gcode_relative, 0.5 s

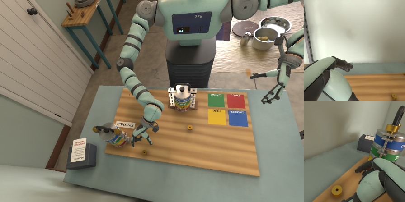R 711 -196 66, 56 15 -82, 25 -97 -1, 53, tips 13 -5 104, 13 86 105, 5 36 63. L 481 266 245, 20 -74 -64, -97 -22 -4, 81, tips 13 16 100, 17 -94 102, 3 -95 102. Base. Camera 835 16 775, -44 -25 -86, -17 97 -19

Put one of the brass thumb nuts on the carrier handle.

T1 G91 G1 X10.9 Y3.4 Z-15.9 A-0.5 B0.0 C0.0 S28.3
T1 M100 (thumb) 0.6 10.9 0.3
T1 M100 (index) 0.5 -13.0 0.5
T2 G91 G1 X-0.1 Y0.3 Z0.0
